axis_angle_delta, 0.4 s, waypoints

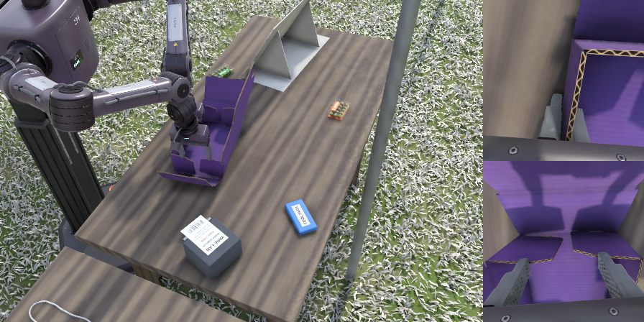R 500 -138 98, 4 10 -99, -100 3 -4, 78. L 426 43 14, 4 0 -100, 100 -2 4, 4. Base. Camera 892 -1108 1156, -17 66 -73, 98 19 -6

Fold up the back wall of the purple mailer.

right position: 0.3 2.1 -1.7; rotation: 0.99 0.12 0.00 12.0; gripper: 7.9
left position: -0.6 0.1 -1.4; rotation: 0.12 0.97 0.19 2.3; gripper: 0.6
base: 0.0 0.0 0.0
